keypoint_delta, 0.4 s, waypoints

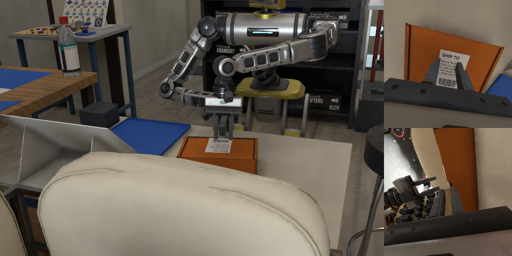R 80 558 1317, -20 11 -98, 2 99 10, 13. L 74 516 1173, -4 99 -16, -99 -2 17, 33. Base. Camera 640, -2 38 92, 100 4 0

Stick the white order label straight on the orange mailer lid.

R495490525500500500500500500 L590462525444488497516504483 B500500500
